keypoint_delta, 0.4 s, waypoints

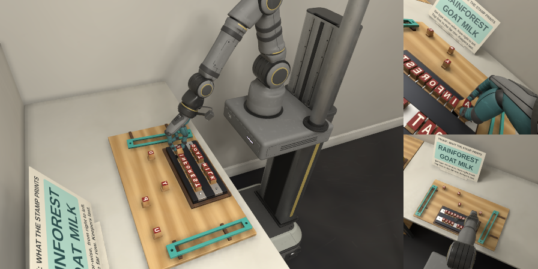R -45 682 765, 15 99 -9, -92 11 -38, 6, tips 13 26 104, 13 51 105, 6 38 53. Base. Camera 754, 3 63 77, 100 -5 0

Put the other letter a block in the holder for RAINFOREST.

R498513501494500499504498503t502514496i502487495m500499501 B500500500
